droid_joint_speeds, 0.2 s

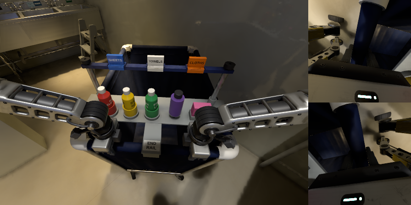R joints 82 39 -114 123 -112 70 0, 311 -127 5, 0 0 -100, -100 2 0, 38. L joints 88 47 -121 125 -111 64 -7, 314 174 5, 0 0 -100, 100 -1 0, 38. Torso joints 456. Base. Head 3 47. Camera 119 4 479, 68 4 -73, 5 -100 0

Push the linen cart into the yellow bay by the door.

[0.04, 0.01, -0.01, -0.09, 0.07, -0.04, -0.33, 1.00, -0.05, 0.01, 0.02, 0.10, -0.09, 0.05, 0.33, 1.00, 0.000, 0.000, 0.000, 0.00, 0.00, 0.00]
